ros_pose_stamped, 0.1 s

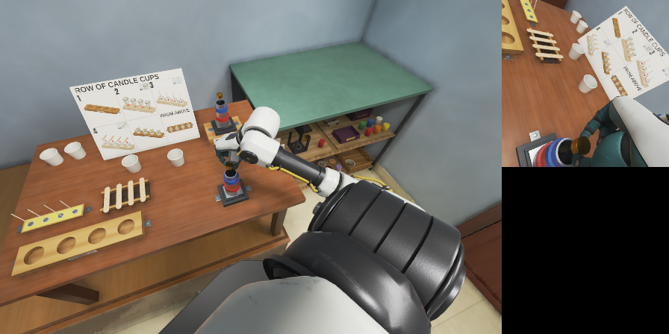R 403 -315 179, -1 1 -100, 97 25 0, 9, tips 14 29 124, 15 63 125, 7 44 66, -10 40 59, -21 40 54. Base. Head -45 52. Camera 44 -59 721, 44 -43 -79, -70 -71 0
pose: {position: {x: 0.4026, y: -0.3154, z: 0.1787}, orientation: {x: -0.612, y: -0.791, z: -0.001, w: 0.005}}
gripper: {position: 0.0092}
thumb: {thumb_x: 0.0144, thumb_y: 0.0294, thumb_z: 0.1237}
index: {index_x: 0.0153, index_y: 0.0633, index_z: 0.1251}
middle: {middle_x: 0.0066, middle_y: 0.0440, middle_z: 0.0661}
ring: {ring_x: -0.0100, ring_y: 0.0401, ring_z: 0.0591}
little: {little_x: -0.0212, little_y: 0.0396, little_z: 0.0536}
base: {forward: 0.0000, left: 0.0000, turn_left: 0.000}
head: {pan: -0.780, tilt: 0.904}

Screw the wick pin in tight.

pose: {position: {x: 0.4022, y: -0.3154, z: 0.1796}, orientation: {x: -0.757, y: -0.653, z: -0.002, w: 0.001}}
gripper: {position: 0.0000}
thumb: {thumb_x: 0.0174, thumb_y: 0.0434, thumb_z: 0.1197}
index: {index_x: 0.0173, index_y: 0.0483, index_z: 0.1201}
middle: {middle_x: 0.0066, middle_y: 0.0440, middle_z: 0.0631}
ring: {ring_x: -0.0100, ring_y: 0.0412, ring_z: 0.0567}
little: {little_x: -0.0212, little_y: 0.0406, little_z: 0.0516}
